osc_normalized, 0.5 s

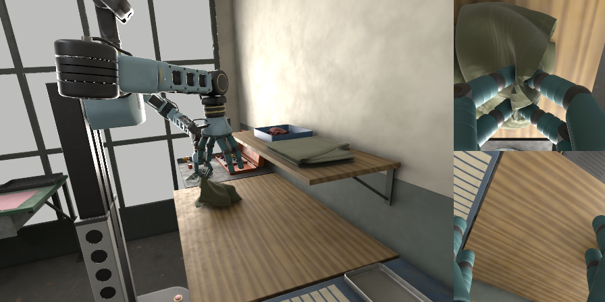R 329 -340 381, 0 0 -100, -51 86 0, 112, tips 19 -66 131, 19 66 131, -19 66 131, -19 -66 131. L 346 162 163, 0 0 -100, -100 0 0, 0, tips 19 -2 130, 19 -17 130, -19 -20 129, -19 -4 127. Base. Camera 189 -990 589, 24 94 -25, 96 -27 -8

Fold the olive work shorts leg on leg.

[0.000, 0.000, 0.000, 0.000, 0.000, 0.000, -1.00, 0.000, 0.000, 0.000, 0.000, 0.000, 0.000, 0.000, 0.000, 0.000, 0.000, 0.000, 0.000, 0.066, -0.028, 0.376, 0.000, 0.000, 0.000, 1.00, 0.000, 0.000, 0.000, 0.000, 0.000, 0.000, 0.000, 0.000, 0.000, 0.000, 0.000, 0.000, 0.000, 0.000, 0.000]
